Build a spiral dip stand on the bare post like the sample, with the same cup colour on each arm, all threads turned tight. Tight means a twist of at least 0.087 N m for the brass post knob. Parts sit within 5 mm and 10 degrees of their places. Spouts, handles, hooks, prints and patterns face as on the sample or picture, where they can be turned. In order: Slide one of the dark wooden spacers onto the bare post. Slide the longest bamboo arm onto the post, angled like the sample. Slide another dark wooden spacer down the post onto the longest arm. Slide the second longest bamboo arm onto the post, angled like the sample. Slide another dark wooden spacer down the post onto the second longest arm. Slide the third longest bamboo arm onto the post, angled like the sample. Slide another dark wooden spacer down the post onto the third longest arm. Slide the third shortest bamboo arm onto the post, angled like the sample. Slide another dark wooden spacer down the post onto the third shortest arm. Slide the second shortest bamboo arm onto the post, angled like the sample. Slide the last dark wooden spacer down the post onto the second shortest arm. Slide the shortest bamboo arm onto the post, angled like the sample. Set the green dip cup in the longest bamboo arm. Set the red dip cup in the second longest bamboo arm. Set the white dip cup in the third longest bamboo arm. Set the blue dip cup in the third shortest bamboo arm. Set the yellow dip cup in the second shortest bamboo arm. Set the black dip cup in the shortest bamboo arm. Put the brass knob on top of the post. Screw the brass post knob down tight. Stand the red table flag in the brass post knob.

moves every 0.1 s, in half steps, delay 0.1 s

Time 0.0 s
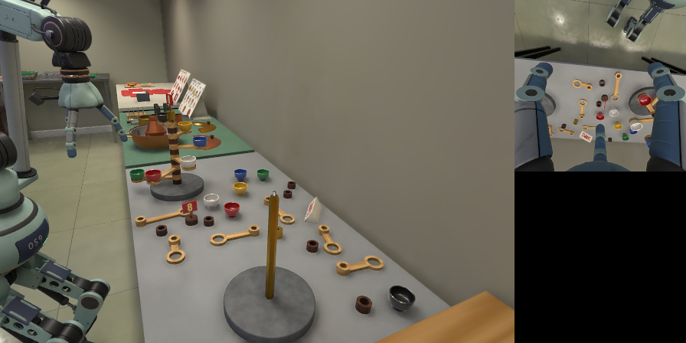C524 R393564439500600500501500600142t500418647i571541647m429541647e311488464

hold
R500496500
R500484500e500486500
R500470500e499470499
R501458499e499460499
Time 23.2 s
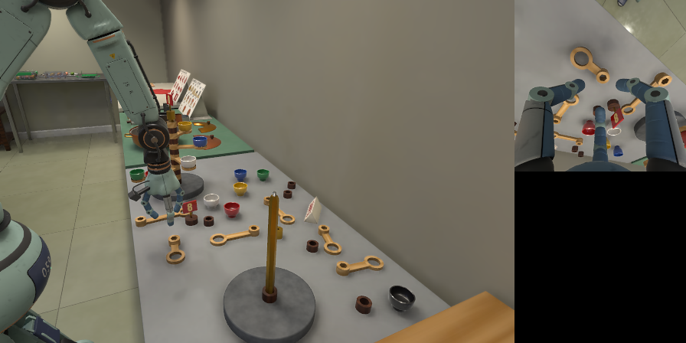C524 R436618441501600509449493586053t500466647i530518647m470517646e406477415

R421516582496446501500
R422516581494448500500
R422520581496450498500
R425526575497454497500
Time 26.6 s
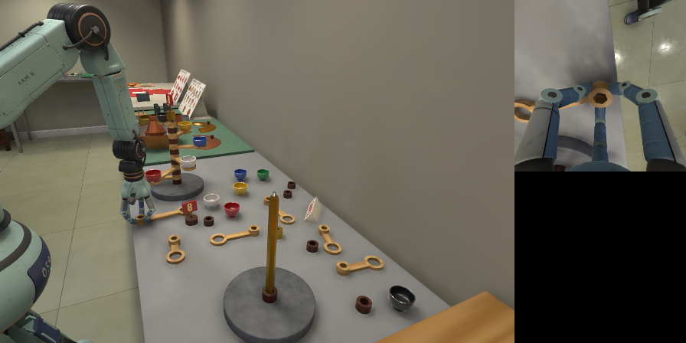C524 R404641473500600500405500531029t500478646i520511646m480511646e396497449

R522414485499484493500
R533404477499492493500
R543408470499506493500t500509497i489493495m510495496
R549420462500532494500t500510496i487492494m511494495
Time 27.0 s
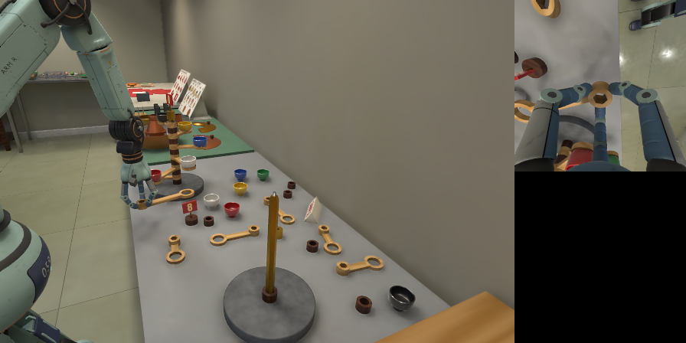C524 R409623469505600500403505525029t500478646i520511646m480511646e393483438

R552434459501558499500i486492493m512493494
R551448461501572501500
R549458462503576503500
R548462463503576503500
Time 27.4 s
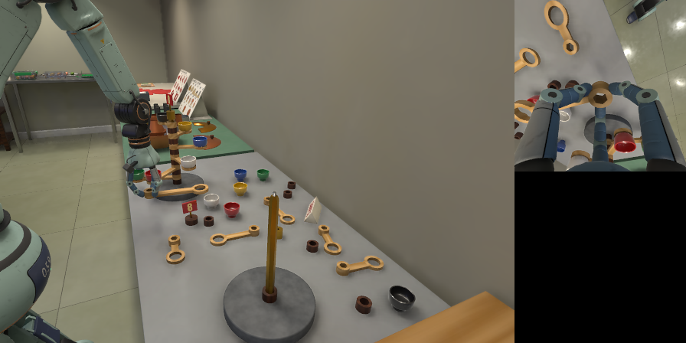C524 R420610460506600499423505563028t500478646i520511646m481511645e392474425

R547464462503576503500
R547466462503574503500
R548468461501576501500
R549468459500576503500
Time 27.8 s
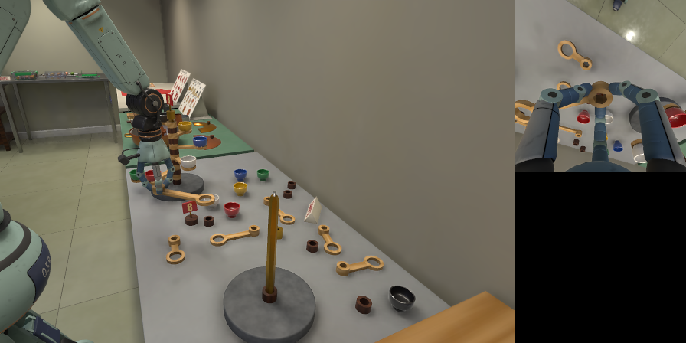C524 R430602452503600499469501595028t500478646i520511646m481511645e393470416

R551466458500576503500
R551466458501574501500
R552466456501574501500
R552466456501574501500
